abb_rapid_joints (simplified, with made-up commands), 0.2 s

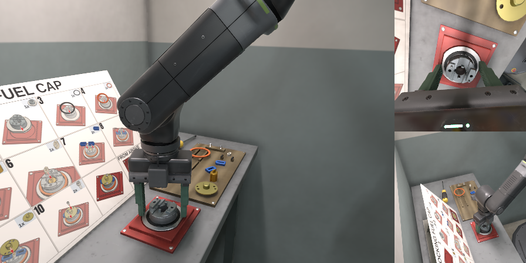R joints -23 51 82 0 47 80, 574 148 23, 0 0 -100, -84 -54 0, 72. Torso joints 468. Base. Camera 295 455 344, 51 -78 -35, -83 -56 2
MoveAbsJ [-23.0,50.9,82.5,0.1,46.7,80.2], v10, fine, tool0;
g_MoveTo 71.9;
Set_torso [468.5];
Set_base [0.0,0.0,0.0];

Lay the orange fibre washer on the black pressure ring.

MoveAbsJ [-22.9,48.3,82.2,0.0,49.6,80.1], v150, fine, tool0;
